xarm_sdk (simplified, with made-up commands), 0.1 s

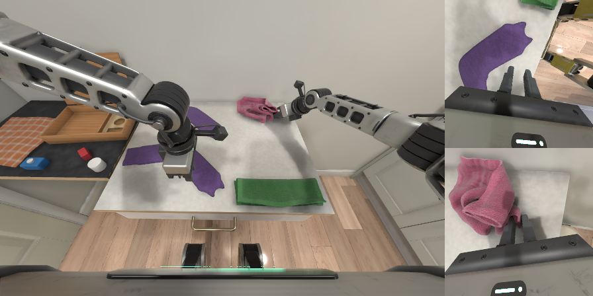R 660 -258 124, 56 26 -79, 37 -93 -5, 16. L 308 87 220, 0 0 -100, -100 1 0, 22. Base. Head 0 52. Camera 115 0 573, 62 0 -79, 0 -100 0
right.set_servo_cartesian([659.7, -258.5, 124.2, -176.3, -37.8, 19.3])
right.set_gripper_position(121)
left.set_servo_cartesian([308.4, 86.6, 220.1, -180.0, -0.1, -90.8])
left.set_gripper_position(170)
base.move(0.0, 0.0, 0.0)
head.move(0.0, 52.0)

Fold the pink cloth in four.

right.set_servo_cartesian([657.7, -253.5, 123.2, -176.3, -37.8, 19.2])
right.set_gripper_position(59)
left.set_servo_cartesian([308.5, 86.6, 220.0, -180.0, -0.1, -90.8])
base.move(0.1, 0.0, 0.0)
head.move(0.0, 51.9)
